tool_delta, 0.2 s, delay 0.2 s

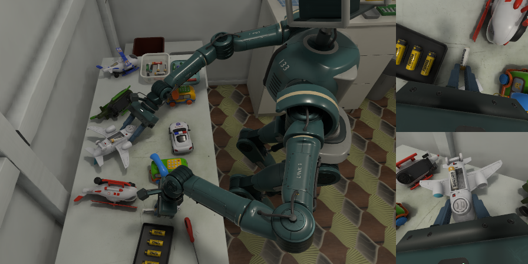R -263 820 633, -62 53 -57, -71 -8 70, 46. L -126 849 350, -38 92 -2, -6 0 100, 13. Base. Camera 1614, 0 79 62, 100 0 0

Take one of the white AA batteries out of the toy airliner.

R500500500500500500491 L500500500500500500515 B500500500
